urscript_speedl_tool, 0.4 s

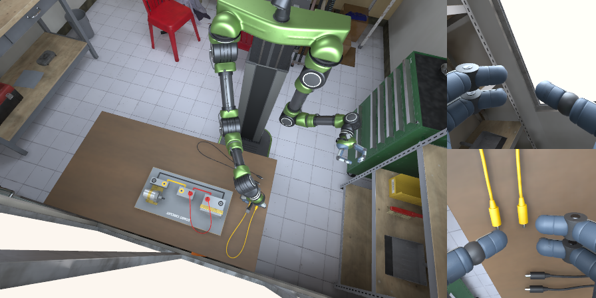R 194 1167 240, 0 100 0, -89 0 45, 24, tips 0 -21 129, 12 20 130, -12 20 130. L 672 972 392, 10 -12 -99, -88 44 -14, 24, tips 0 21 130, 12 -20 131, -12 -20 131. Base. Camera 2095, 4 91 42, 100 -4 0

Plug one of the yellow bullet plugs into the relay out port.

speedl(in_tool([-0.002, -0.001, 0.106, 0.01, -0.02, 0.02]), a=5) # right
rq_move(218) # right
set_thumb([0.000, 0.009, -0.003]) # right
set_index([0.000, -0.008, -0.002]) # right
set_middle([0.000, -0.008, -0.002]) # right
speedl(in_tool([0.000, 0.000, 0.000, 0.00, 0.00, 0.00]), a=5) # left
rq_move(207) # left
set_thumb([0.000, 0.000, 0.000]) # left
set_index([0.000, 0.000, 0.000]) # left
set_middle([0.000, 0.000, 0.000]) # left
set_base([0.000, 0.000, 0.000])
